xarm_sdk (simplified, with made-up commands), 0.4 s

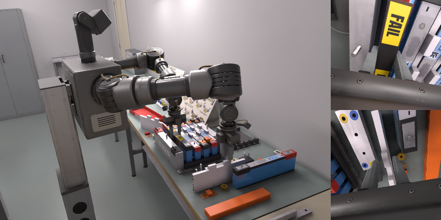R 498 -364 122, 0 0 -100, -10 -100 0, 28. L 428 -29 103, -1 0 -100, 99 -10 -1, 32. Base. Camera -150 -1124 726, 41 84 -36, 88 -46 -8
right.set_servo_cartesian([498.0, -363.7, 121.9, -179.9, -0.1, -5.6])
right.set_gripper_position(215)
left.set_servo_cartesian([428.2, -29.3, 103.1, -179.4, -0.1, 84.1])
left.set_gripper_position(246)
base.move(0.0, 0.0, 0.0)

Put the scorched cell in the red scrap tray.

right.set_servo_cartesian([535.5, -382.2, 169.1, -180.0, -0.1, -6.1])
right.set_gripper_position(408)
left.set_servo_cartesian([427.4, -29.1, 207.3, -180.2, 0.1, 84.2])
left.set_gripper_position(130)
base.move(-0.2, 0.0, 0.0)
